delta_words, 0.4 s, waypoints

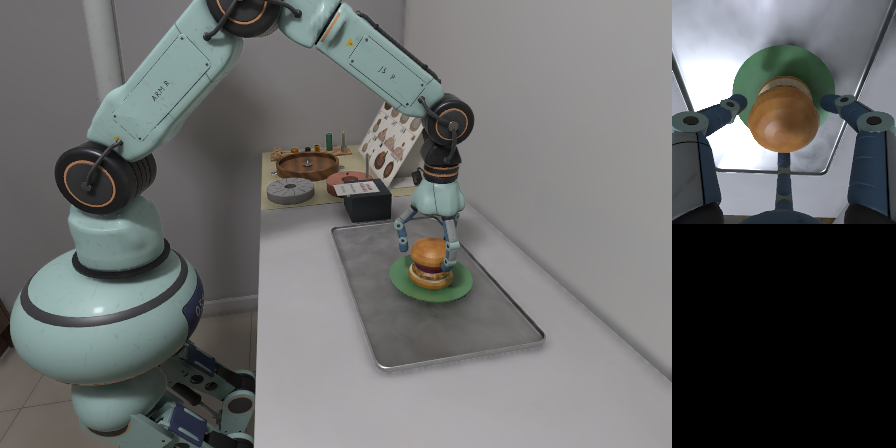R 175 395 618, 0 100 1, 96 0 -28, 93, tips 0 -55 147, 47 27 146, -47 27 147. Base. Camera 1325, -2 47 88, 100 4 0

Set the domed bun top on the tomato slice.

R left 2 up 24 tipnear 1 open 15t500493500i507504500m494504500 B500500500
